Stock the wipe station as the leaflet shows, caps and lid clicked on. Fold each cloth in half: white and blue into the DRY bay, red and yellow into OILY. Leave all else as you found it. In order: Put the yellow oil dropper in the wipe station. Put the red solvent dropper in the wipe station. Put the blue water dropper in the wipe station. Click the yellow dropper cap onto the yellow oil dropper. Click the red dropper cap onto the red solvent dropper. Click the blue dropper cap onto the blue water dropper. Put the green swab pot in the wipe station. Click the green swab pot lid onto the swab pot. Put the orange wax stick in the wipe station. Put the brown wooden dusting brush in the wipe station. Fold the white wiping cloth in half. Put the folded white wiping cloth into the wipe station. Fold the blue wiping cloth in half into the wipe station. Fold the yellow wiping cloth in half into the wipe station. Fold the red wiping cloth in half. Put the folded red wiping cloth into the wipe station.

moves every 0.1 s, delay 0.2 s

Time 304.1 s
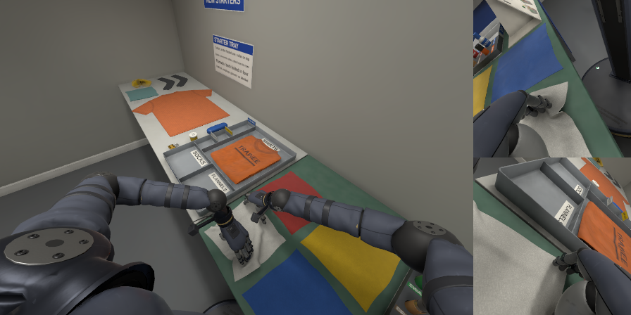C543 R526668345503600497439504579096t515488623i521606624m504607625r488607622l472603603e595585281 L502667308494600507431491572096t515512623i521394624m504393625r488393622l471396602e416592320 E524544

hold
hold
hold
hold
hold
Rm499508498
hold
hold
hold
Rm500508499
hold
Rm500507500 Lm500497500
hold
hold
hold
hold
hold
hold
hold
hold
hold
hold
hold
Lm501498501
hold
Rm500507499
hold
hold
Lm501497500
hold
hold
hold
hold
Lm501497499
hold
hold
Lm500498500
hold
Lm500498501
hold
hold
Lm501498501
hold
hold
hold
hold
hold
hold
Rm500506499
hold
hold
hold
hold
hold
hold
hold
hold
Lm501498500
hold
hold
hold
hold
hold
hold
Lm500498500
hold
hold
hold
hold
hold
Lm501498501
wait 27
Rt500501500i500498501m500505500r500499500l500499501 L498504500t500498501i500503501m500499500r500501500l501501500
R500499500t500509501i500487501m500492500r500491500l500492504 L498499500t500485502i500512501m500509500r500509500l501507504
R500493500t500512501i500485501m500488500r500488500l500491505 L499494500t500483502i500514501m500512500r500512500l501508504
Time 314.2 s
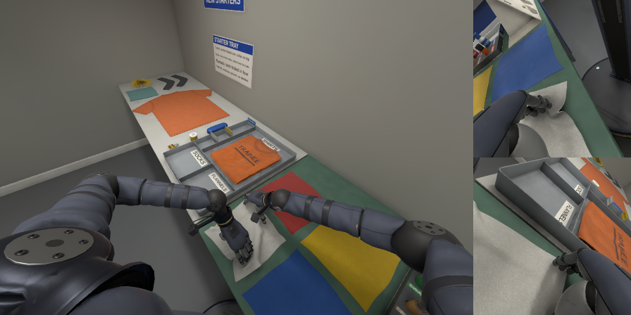C543 R526668345503600497439504579096t515488623i521606624m504606625r488607622l472603603e595585281 L502667308494600507431491572096t515512623i521395624m504394625r488393622l471396602e416592320 E524544

R501487499t500515501i500488500r500489499l500492504 L500490500i500512500m500512500r500511500
R504486495500500500500t500513500i500490499m500488500r500489500l500491503 L500489499500500499500t500491500i500510500m500512500r500511500l500509504
R507489490501499501500t500511500i500495500m500488500r500489500l500495502 L500491497498500498500t500493499i500504500m500512500r500511500l500510502
R510493487502498502500t500506500i500494500m500489500r500495500l500496501 L500494497496500497500t500496500i500504500m500510500r500510500l500505502
R511497487503498503500t500505500m500499500r500494500l500496500 L499496498495500496500t500497500i500504500m500505500r500504500l500505500
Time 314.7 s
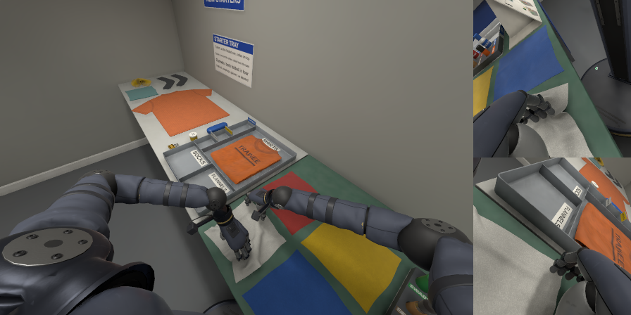C543 R527663343503600497439504579069t515506624i521587625m504592625r488591622l472590609e600582280 L501663307494600507431491572068t515494625i521413626m504409625r488409622l473408608e415590319 E524544

R510499488t500512500i500493500m500501500 L499498499496500496500t500498500i500502500m500500499r500502500
R508499489502499502500t500502500i500498500m500499500 L499499498497500497500t500492500i500504500m500501500
R506498491t500506500i500496500m500494500 L499499498497500497500t500500499i500501500
Rt500494500i500502500m500497500 L500499499t500495499i500504499m500504500
R501500499m500499500 Lt500503500i500499500m500501500
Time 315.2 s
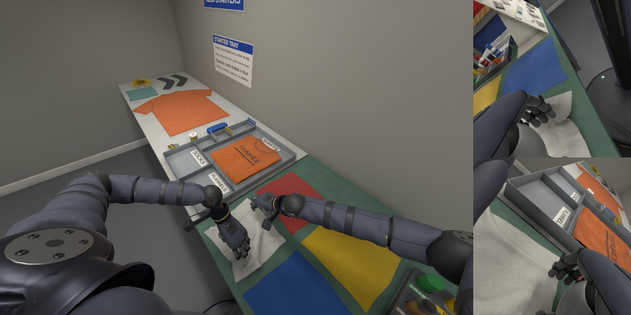C543 R532661336499600502437498577053t515516624i521581625m504585625r488584622l472585609e608583273 L501662306501600499431501572055t515487625i521417626m504416625r488416622l473415609e412590318 E524544

R500501500500499500500 Li500499500
hold
Lm500499500
hold
hold
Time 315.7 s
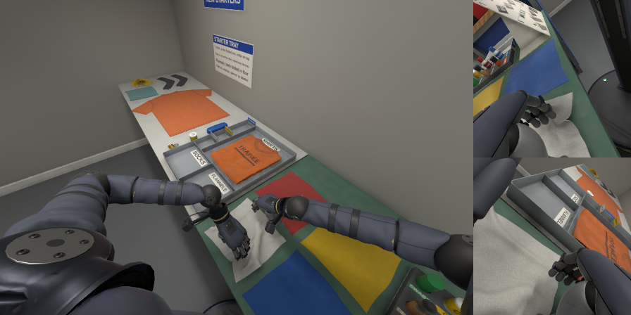C543 R532661336499600502436498577057t515511624i521583625m504583625r488584622l472585609e608582273 L501661306502600498431502572057t515489625i521417625m504417625r488416622l473415609e412590318 E524544

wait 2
R499503500500499500500 L503503502
R499505501500498500500 L507505503
R500508501500498500500 L507507503
R500509502500498500500e496500503 L506508503
R499510500e496501503 L504510503
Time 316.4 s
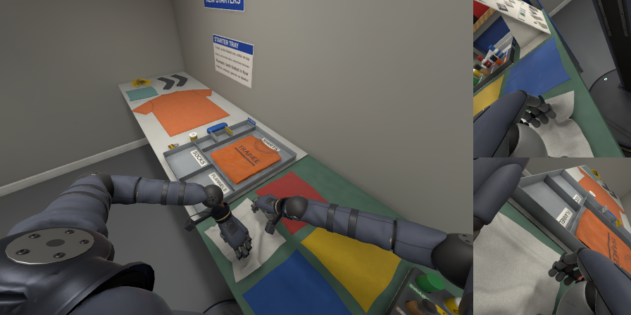C543 R532663336499600502434498575057t515511624i521583625m504583625r488584622l472585609e607583274 L503663307502600498431502572057t515489625i521417625m504417625r488416622l473415609e414592319 E524544

R499510500 L503510501
R500508500 L501508500
R501506500 L500506500
hold
hold
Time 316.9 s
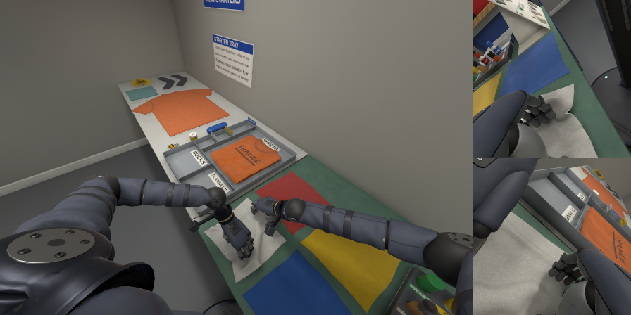C543 R532668337499600501433498575057t515511624i521583625m504583625r488584622l472585609e606584274 L505668307502600498431502572057t515489625i521417625m504417625r488416622l473415609e416594318 E524544

R500500500
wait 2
R500501500 L500501500
R500503500 L500502500
L500503500
R500503499t500501500
L500503500
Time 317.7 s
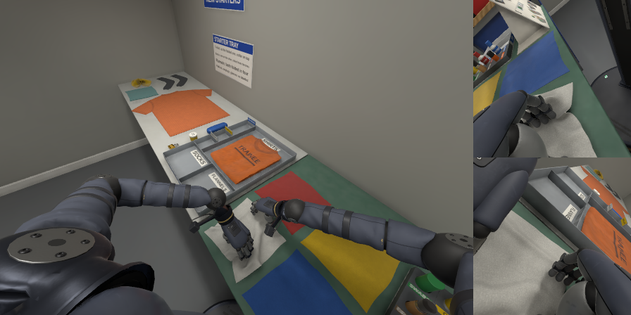C543 R532668337499600501433498575058t515510624i521583625m504583625r488584622l472585609e605585275 L505668308502600499431502572057t515489625i521417625m504417625r488416622l473415609e416594319 E524544

R500504500
Lt499500500
R501504500
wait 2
Rt501509500i500491500m500492500r500492500l500491500 Lt500492500i500508500m500508500r500508500l500510500
Rt501513500i500488500m500488500r500488500l500487500 Lt500488500i500512500m500512500r500512500l500513500
Ri500488500m500488500r500488500l500488500 Li500512500m500512500r500512500l500513500
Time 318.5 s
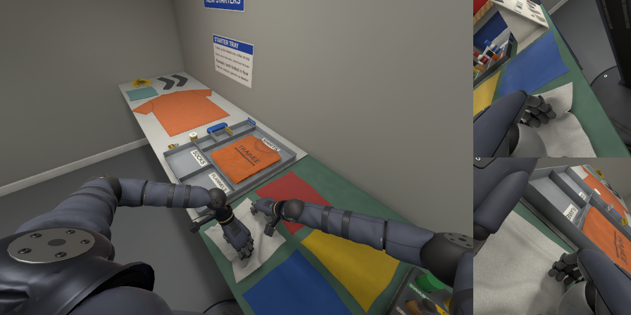C543 R532668337499600501433498575058t514510624i521582625m504583625r488583622l472585609e605585275 L505668308501600499431502572057t515489624i521417625m504417625r488416622l473415609e417594319 E524544

R500505501t501500500i500488500m500488500r500487500l500488500 Lt500501500i500512500m500512500r500512500l500512500
R500505501t501502500i500497500m500498500r500494500l500496500 Lt500496499i500503499m500501499r500506500l500504500
R500504501t501515498i500496499m500498499r500496500l500497500 Lt501482497i499508498m500503499r500505500l500503500
Rt502528495i500491497m500496498r500498500l501499500 L500504500t502469493i499513496m500504498r500503500
Rt503536492i500487496m500493498 Lt502466492i499514496m500507498
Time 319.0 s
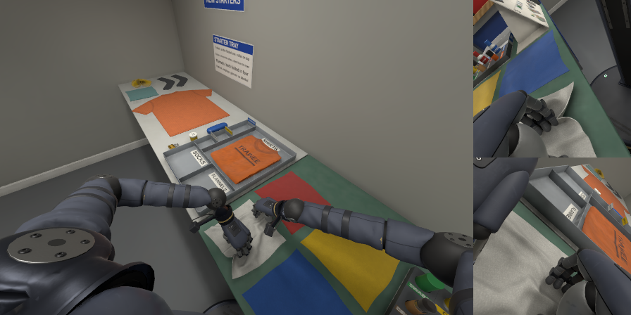C543 R532668337499600501433499575042t514511624i521567625m504569625r488567622l472568609e605584275 L505668308501600499431502572041t515488624i521431625m504432625r488433622l472432609e416594319 E524544

R500504501t503533492i500488496m500493498r500497500l500497500 Lt502471492i500512497m500507498r500504500l500503500
Rt502519494i500490497m500492498r500494500l500494500 Li500508498m500507499r500506500l500506500
R501503499t501509498i500492499m500492499r500493500l500493500 L500502501t501491498i500508499m500507500r500506500l500507500
R501503499t501509497i499491498m500492499l500494500 L500502500t501491497i500509498m500506500r500506500l500506500
R501504499i499490498m500494500r500495499l500495500 L500503500t500491498m500505500r500505500l500505500
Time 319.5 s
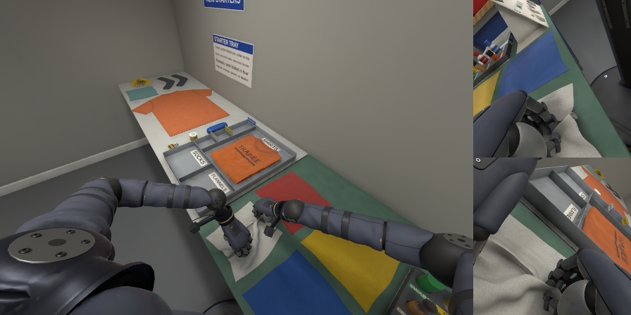C543 R532669337499600502433498574002t517542619i521557622m504561623r488562622l472564609e605585274 L505669307502600498431502572001t517458619i521444622m504440622r488439622l472436609e417595318 E524544

Rt500507498r500495500l500495500 L500504500t500494498i500508498r500505500l500505500
Rt500503499i500493498m500497500l500496500 Lt499498500i500506499m500501501r500504499
R502506499t500501500i500494499m500497500r500496500l500496500 Lt499501501i500504500r500504499l501504500
R502506499t499498502i500496500m500498501 Lt499503502i500503500m500500501
Rt499496502i500497500r500498500l500498500 Lt499504502i500502500r500503500l500503500
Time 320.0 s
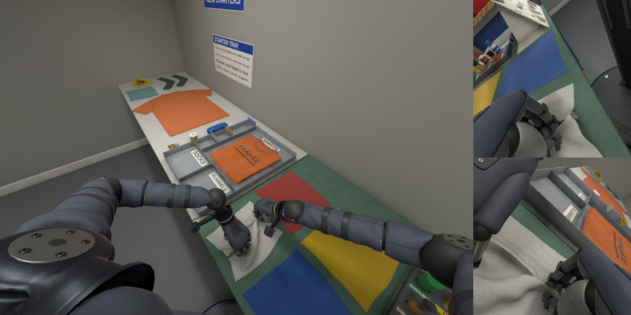C543 R531669337498600502433497574000t517540620i521555624m504556624r488554622l472556609e605585275 L505669308502600498431503572000t517459620i521445624m504445623r488446622l472444609e417595319 E524544

R502506499t499496502i500498500r500498500l500498500 Lt499504502i500501501m500500501l500502500
Rr500497500l500497500 L498504501t499504501i500500501
R503505498t499496501 Lr500501500l500501500
Ri500500501 L498504501t500503501m500500501r500502500l500502500
Rt499496501
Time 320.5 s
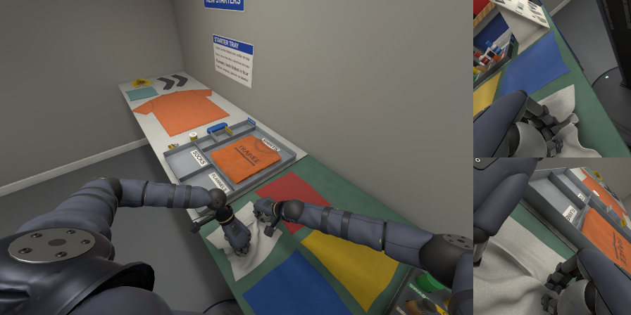C543 R531669337498600503433497574002t516537622i520554624m504555624r488550622l472552609e605585275 L505669308502600498431503572002t515464623i521447624m504446624r488449621l472448609e417595319 E524544

Rt500496501 Lt500502501
hold
R502506499t500498501
hold
Rt500502500i500498499m500499500 L498504501t500499500i500501500m500501500
R502505499t500507498i500495498m500497499r500499500 L498503501t501494498i500503499m500502499
R502504499t501510497i500493497m500496499l501499500 Lt501490497i499506498m500503499
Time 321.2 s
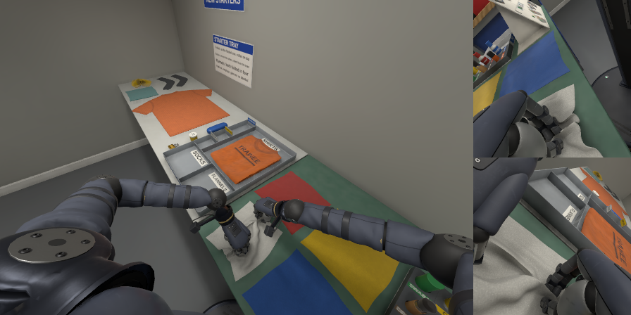C543 R531669337498600502433497575005t515534623i520554625m504554625r488549622l472551609e605585275 L505669308502600498431503572003t515464623i521447625m504446625r488451621l472449609e417595319 E524544

R502503499t501510497 L498502501
Ri500492497
Rr500499500 Lm500502500r500501500l500501500
R501502499i499493498 Lt501493498i500507498
Ri499493498
R501502499t501507498m501497499l500499500 Lt501492498r500501500
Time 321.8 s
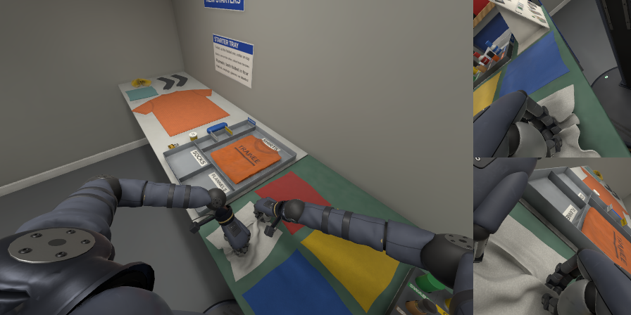C543 R531669337498600502433497575000t516538623i521553625m504553625r488548622l473550609e605585275 L505668307502600498431503572000t515461623i521448625m504449624r488452621l472450609e416594319 E524544

Rt501508498 Li500507497m501502499l500501500
Rm500497499 Lt501491497i499508497
Ri500492498m500496499
hold
Rt501509497
Ri499491497m500496499
R501502499t500511497 L499502501
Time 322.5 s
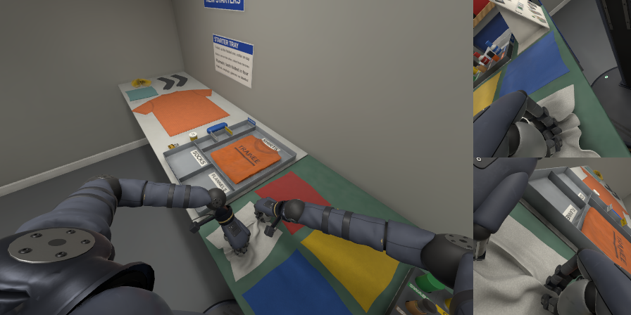C543 R532668337498600502433497575000t516538623i522552626m504552625r488547622l473549609e605585275 L505668307502600498431503572000t515461623i520448625m505449624r488453621l472451609e416594318 E524544

R501500499 L499500501
R501497499m500495498 L500497501
R500494500i499491496 L500494501
R500491500t500512496 L500491500
R500490500m501495498 L500490499
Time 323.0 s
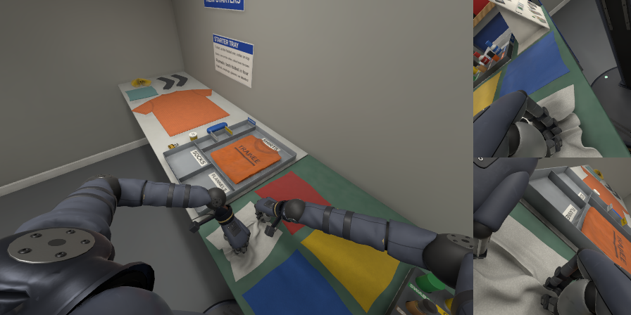C543 R532667336499600502433498575000t516538624i522551626m503551626r488547622l473549609e606584274 L505667308502600498431502572000t515461623i520448625m505449624r488453621l472451609e416594318 E524544

R500490500 L500490499
R499490500 L500491500
R500490500 L500491500
R500490500 L500490500
R500491500 L500490500
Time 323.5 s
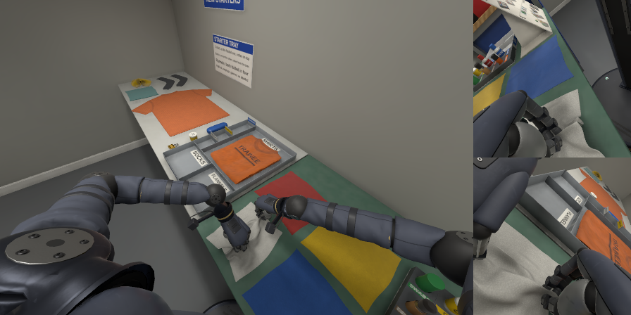C543 R532662336499600502433498575000t516538624i522551626m504552626r488547622l473549609e608581274 L505662307502600498431502572000t515461623i520448625m505449624r488453621l472451609e415592319 E524544

R500491500 L500491500
R500492500 L500492500
R500493500 L500494500
R500496500 L500496500
R500498500
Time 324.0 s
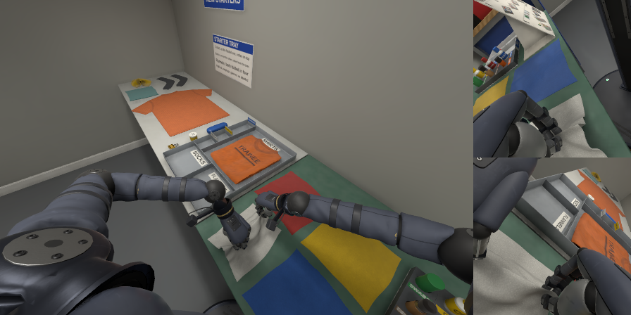C543 R532657337499600502433498575000t516538624i522551626m504552626r488547622l473549609e609579275 L505657308502600498431502572000t515461623i520448625m505449624r488453621l472451609e414590320 E524544

hold
hold
hold
hold
hold
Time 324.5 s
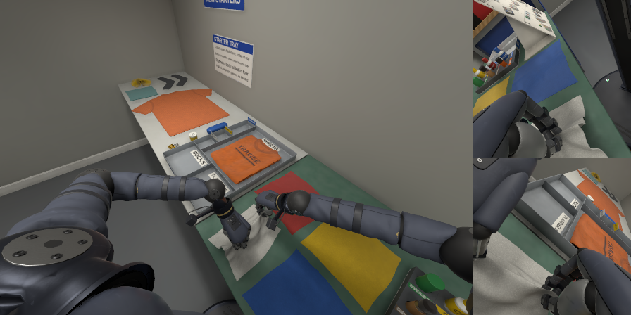C543 R532657337499600501433498575000t516538624i522551626m504552626r488547622l473549609e609578275 L505657308502600498431502572000t515461623i520448625m505450624r488453621l472451609e414590320 E524544

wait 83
R500496500 L500496500
R500492500 L501492500
R500489500 L501488500
R500486499 L500485499
R500482499e504485502 L500482499
R500479500e504484502 L500480500
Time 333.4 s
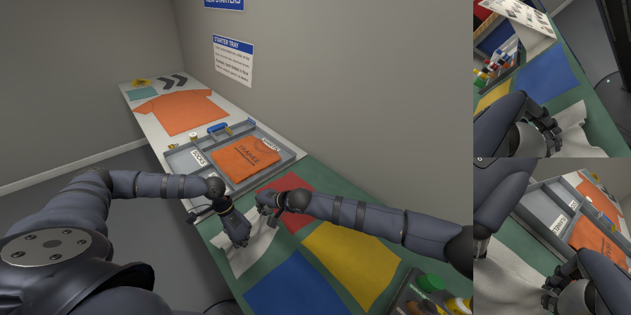C543 R532652336499600502433498575000t516538624i522551626m504552626r488547622l473549609e610576275 L505652307502600498431502572000t515461623i520448625m505450624r488453621l472451609e413588320 E524544

R501476500e504486501 L501476500
R503474500e507483499 L503474500
R507471501 L507472500
R509470502 L511471500
R513472503500497500500 L516472499500498501500
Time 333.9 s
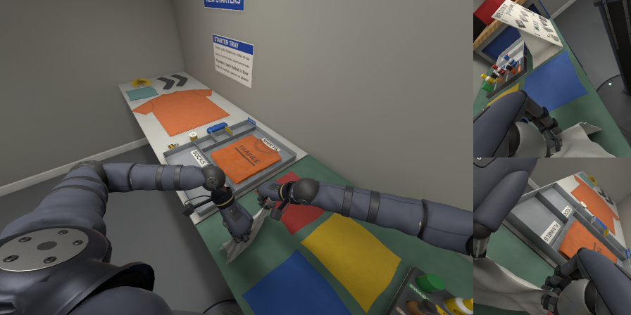C543 R533638337499600502433498575000t516538624i522551626m504552626r488547622l473549609e613567275 L506638308502600499431502572000t515461623i520448625m505450624r488453621l472451609e413584322 E524544

R516475503499494500500 L521475500500495501500
R519479504499492500500 L525478500500493500500
R521482504500492499500 L527481500500492500500e521496513
R522483504500492499500 L528484500500492500500
R522485505499492500500 L529485500501493500500
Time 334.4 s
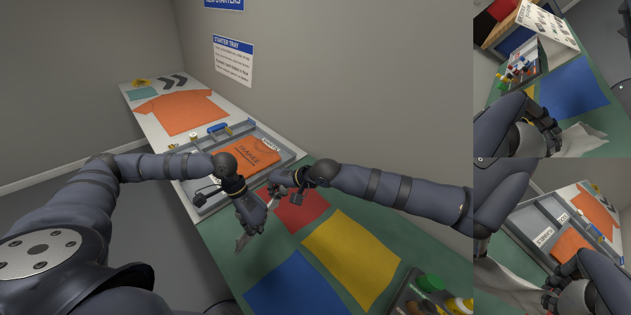C543 R541626338499600501427498568000t516538624i522551626m504552626r488547622l473549609e618559272 L516626307501600499425502566000t515461623i520448625m505450624r488453621l472451609e420583327 E524544

R523486505499493500500 L530485499501493500500
R523485505500493500500 L529485499500493500500
R522485504500493500500e507497492 L528486500500494500500
R521487503500493500500e505497494 L527487500500494500500
R520487504500494499500 L524488500500494500500
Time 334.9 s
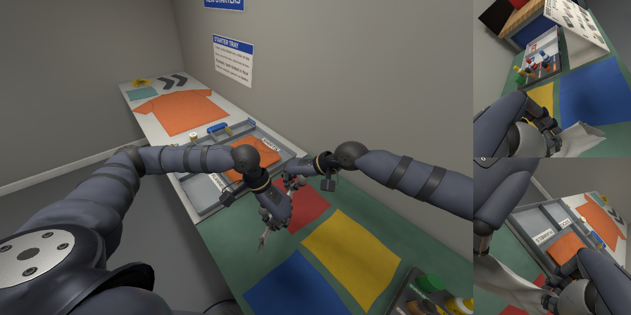C543 R555617341499600501417499556000t516538624i522551626m504552626r488547622l473549609e623556266 L534617307500600499416501555000t515461623i520448625m505449624r488453621l472451609e438581335 E524544

R518489504499494499500 L522488499501495500500
R515490503499495500500 L521490500501496500500
R514491503500495500500 L519490500500496500500
R514492503500496500500 L517491500500496500500
R512492502500497500500 L515492499500496499500
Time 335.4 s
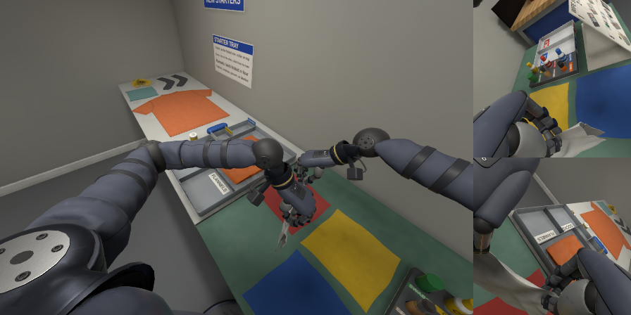C543 R564612343500600500411500546000t516538624i522551626m504552626r488547622l473549609e624557265 L546612307500600500411500546000t515461623i520448625m505449624r488453621l472451609e451579337 E524544

R510493501500497500500 L513493500501497499500
R509494502500497499500 L510494500501498500500
R507496502 L508496499500498500500
R505497501500498500500 L507497500500498500500
L504498500
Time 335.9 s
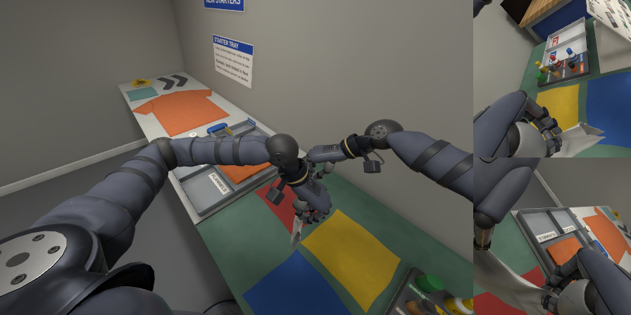C543 R570608344500600500409500542000t516538624i522551626m504552626r488547622l473549609e624556265 L553608307500600500409500541000t515461623i520448625m505449624r488453621l472451609e457578338 E524544

R501499500
hold
hold
hold
hold
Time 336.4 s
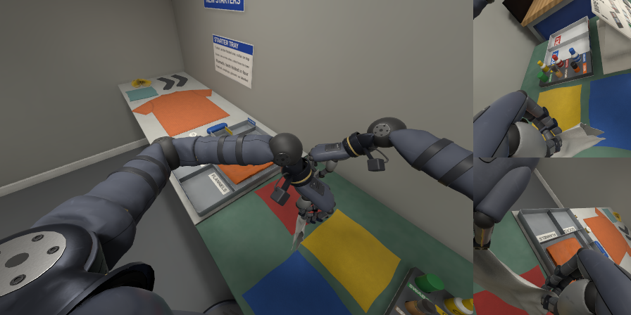C543 R571608344500600500409500541000t516538624i522551626m504552626r488547622l473549609e624556265 L554608307500600500409500541000t515461623i520448625m505449624r488453621l472451609e458578338 E524544

hold
hold
hold
hold
hold
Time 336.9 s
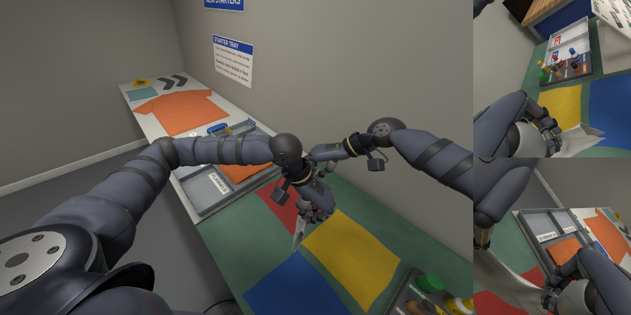C543 R571608344500600500409500541000t516538624i522551626m504552626r488547622l473549609e624556265 L554608307500600500409500541000t515461623i520448625m505449624r488453621l472451609e458578338 E524544

hold
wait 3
B500500505
B500500514
R499500500 B500500525
R498500501 B500500535
